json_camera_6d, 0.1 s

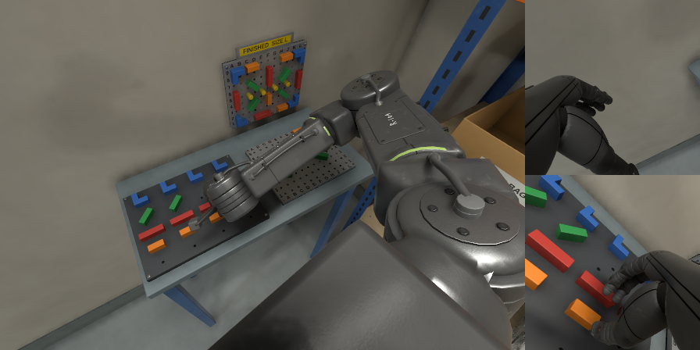R -111 79 618, -1 60 80, -50 -69 52, 30, tips 12 18 104, 20 60 105, 5 61 105, -8 34 55, -18 33 50. L -426 77 281, 0 60 80, 62 62 -47, 81, tips 13 10 103, 18 -89 104, 3 -90 105, -11 -90 102, -24 -88 86. Base. Head -39 53. Camera 1480, 0 -60 -80
{"right": {"position": [-0.111, 0.079, 0.618], "rotation": [-0.865, 0.398, -0.306, -0.502, -0.692, 0.519], "gripper": 0.030, "thumb": [0.012, 0.018, 0.104], "index": [0.020, 0.060, 0.105], "middle": [0.005, 0.061, 0.105], "ring": [-0.008, 0.034, 0.055], "little": [-0.018, 0.033, 0.050]}, "left": {"position": [-0.426, 0.077, 0.281], "rotation": [0.782, -0.496, 0.377, 0.623, 0.624, -0.471], "gripper": 0.081, "thumb": [0.013, 0.010, 0.103], "index": [0.018, -0.089, 0.104], "middle": [0.003, -0.090, 0.105], "ring": [-0.011, -0.090, 0.102], "little": [-0.024, -0.088, 0.086]}, "base": [0.000, 0.000, 0.000], "head": [-0.672, 0.924]}

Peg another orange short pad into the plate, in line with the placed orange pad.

{"right": {"position": [-0.117, 0.089, 0.619], "rotation": [-0.865, 0.398, -0.306, -0.503, -0.689, 0.522], "gripper": 0.029, "thumb": [0.013, 0.018, 0.104], "index": [0.020, 0.059, 0.105], "middle": [0.005, 0.061, 0.105], "ring": [-0.008, 0.034, 0.055], "little": [-0.018, 0.033, 0.050]}, "left": {"position": [-0.426, 0.077, 0.281], "rotation": [0.782, -0.496, 0.377, 0.623, 0.625, -0.470], "gripper": 0.081, "thumb": [0.013, 0.010, 0.103], "index": [0.018, -0.089, 0.104], "middle": [0.003, -0.090, 0.105], "ring": [-0.011, -0.090, 0.102], "little": [-0.024, -0.088, 0.086]}, "base": [0.000, 0.000, 0.000], "head": [-0.672, 0.924]}
